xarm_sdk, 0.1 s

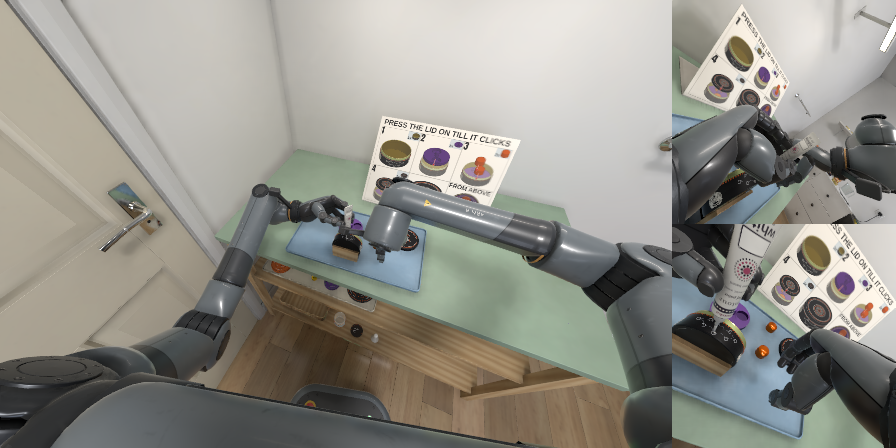R 495 -75 883, -6 -7 -100, 95 -32 -3, 36, tips 17 21 124, 26 73 125, 6 73 124, -13 40 67. L 525 41 963, -60 -80 5, -80 60 -1, 14, tips 17 -30 123, 25 -61 125, 6 -60 124, -14 -43 57. Base. Camera 127 11 1401, 65 9 -75, 14 -99 0
right.set_servo_cartesian([494.9, -74.9, 882.8, -178.1, 4.6, 71.5])
right.set_gripper_position(318)
right.move_thumb(16.9, 20.7, 123.7)
right.move_index(25.9, 73.0, 125.0)
right.move_middle(5.6, 73.3, 124.4)
right.move_ring(-13.1, 40.3, 66.6)
left.set_servo_cartesian([525.1, 40.9, 962.6, -10.2, -87.3, 63.5])
left.set_gripper_position(127)
left.move_thumb(16.9, -29.7, 123.1)
left.move_index(24.8, -61.1, 125.4)
left.move_middle(5.6, -60.0, 123.9)
left.move_ring(-13.6, -43.0, 56.9)
base.move(0.0, 0.0, 0.0)

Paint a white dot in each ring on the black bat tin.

right.set_servo_cartesian([494.9, -74.8, 882.8, -178.1, 4.6, 71.5])
right.set_gripper_position(322)
right.move_thumb(17.1, 20.5, 123.6)
right.move_index(25.8, 73.3, 125.0)
right.move_middle(5.6, 73.5, 124.5)
right.move_ring(-13.1, 40.3, 66.0)
left.set_servo_cartesian([529.1, 51.0, 962.7, -9.4, -87.3, 62.7])
left.set_gripper_position(4)
left.move_thumb(18.3, -41.3, 120.1)
left.move_index(23.8, -53.7, 123.3)
left.move_middle(5.6, -55.1, 121.9)
left.move_ring(-13.5, -43.1, 56.9)
